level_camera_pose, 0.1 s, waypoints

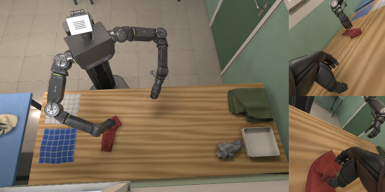R -264 1360 323, -4 100 -6, 62 7 78, 46, tips 13 10 105, 18 69 105, 3 69 105, -11 69 102, -23 70 92. L 70 1315 559, -6 99 -13, 38 14 91, 52, tips 12 -7 105, 18 -71 105, 3 -72 105, -11 -72 102, -23 -72 92. Base. Camera 2217, 0 92 38, 100 0 0
R434840331496600494562507578046t500500500i500500500m500500500r500500500l500500500 L518829390494599487538514591052t500500500i500500500m500500500r500500500l500500500 B500500500

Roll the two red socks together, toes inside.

R437842336498600498572502570042t500504500i500497500m500498500r500499500 Lt500499500l499497499
